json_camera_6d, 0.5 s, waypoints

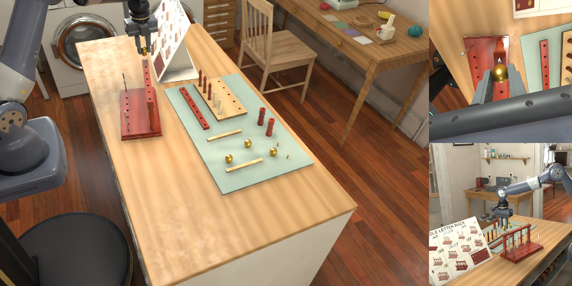R -268 -355 1287, -4 70 71, 89 -29 34, 25. Base. Camera 891, 4 -70 -71
{"arm": {"position": [-0.268, -0.355, 1.287], "rotation": [-0.444, -0.649, 0.618, 0.895, -0.287, 0.342], "gripper": 0.025}, "base": [0.000, 0.000, 0.000]}

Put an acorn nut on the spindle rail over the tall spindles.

{"arm": {"position": [-0.270, -0.356, 1.290], "rotation": [-0.454, -0.647, 0.613, 0.890, -0.294, 0.349], "gripper": 0.000}, "base": [0.000, 0.000, 0.000]}
